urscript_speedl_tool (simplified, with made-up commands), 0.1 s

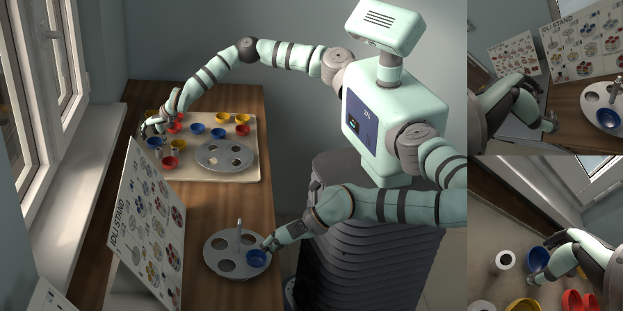R -232 1033 1526, 0 100 0, -94 0 35, 66, tips 12 0 104, 18 78 105, 3 78 105. L 141 867 855, -20 93 31, 87 2 50, 27, tips 14 -12 90, 13 -66 91, 5 -36 62. Base. Camera 1070, 3 58 81, 100 -5 0

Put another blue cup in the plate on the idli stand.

right: speedl(in_tool([0.002, 0.000, 0.011, 0.00, 0.00, 0.00]), a=5)
right: rq_move(75)
right: set_thumb([0.000, 0.012, 0.000])
right: set_index([0.000, -0.015, 0.000])
right: set_middle([0.000, -0.010, 0.000])
left: speedl(in_tool([0.000, 0.000, 0.000, 0.00, 0.00, 0.00]), a=5)
left: rq_move(170)
left: set_thumb([0.000, 0.000, 0.000])
left: set_index([0.000, 0.000, 0.000])
left: set_middle([0.000, 0.000, 0.000])
set_base([0.000, 0.000, 0.00])
